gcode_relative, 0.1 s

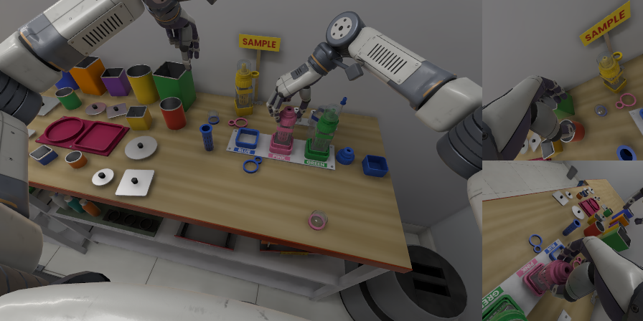R 614 0 135, 0 -1 -100, -33 94 -1, 45, tips 15 15 125, 24 75 126, 6 76 125, -10 40 66, -21 39 60. L 650 280 243, 0 0 -100, -99 -17 0, 48, tips 15 -15 124, 24 -78 125, 6 -79 125, -10 -40 66, -21 -39 59. Base. Camera 123 18 531, 60 14 -79, 23 -97 0

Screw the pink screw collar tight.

T1 G91 G1 X0.0 Y0.6 Z-0.2 A0.2 B-0.4 C-9.9 S27.2
T1 M100 (thumb) 0.8 12.2 -6.1
T1 M100 (index) -1.1 -6.1 -2.9
T1 M100 (middle) -1.0 -6.7 -2.5
T2 G91 G1 X0.0 Y0.0 Z0.0 A0.0 B0.0 C0.0 S48.1
